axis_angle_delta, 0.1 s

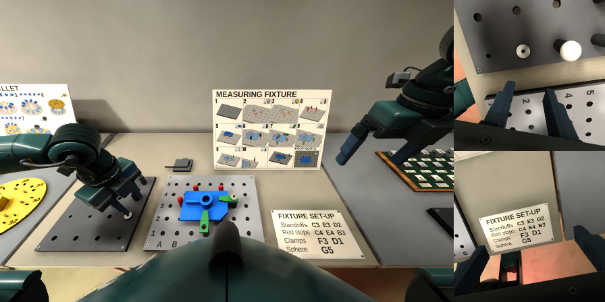R 332 -306 243, 0 0 -100, 0 -100 0, 110. L 309 259 94, 1 -1 -100, 93 -37 1, 37. Base. Head 0 44. Camera 111 0 478, 72 0 -69, 0 -100 0

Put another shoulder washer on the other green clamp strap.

right position: 0.0 0.0 0.0; rotation: -1.00 0.07 -0.03 0.1
left position: -0.3 3.2 -3.0; rotation: 0.58 0.11 -0.81 0.9
base: 0.0 0.0 0.0
